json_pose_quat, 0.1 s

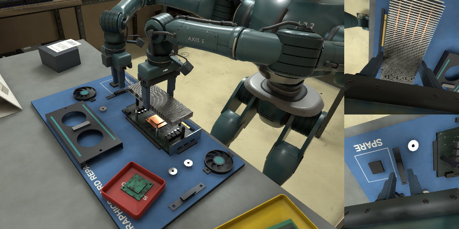R 410 -376 61, 0 1 -100, 7 100 1, 26. L 417 -164 108, 0 -1 -100, 100 -7 0, 75. Base. Camera 833 283 544, -57 -53 -63, -71 70 5
{"right": {"position": [0.410, -0.376, 0.061], "rotation": [0.002, -0.037, -0.999, -0.004], "gripper": 0.026}, "left": {"position": [0.417, -0.164, 0.108], "rotation": [0.002, 0.732, 0.681, -0.001], "gripper": 0.075}, "base": [0.000, 0.000, 0.000]}

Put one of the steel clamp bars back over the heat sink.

{"right": {"position": [0.410, -0.378, 0.056], "rotation": [0.002, -0.037, -0.999, -0.002]}, "left": {"position": [0.418, -0.163, 0.109], "rotation": [0.003, 0.732, 0.681, -0.001], "gripper": 0.066}}
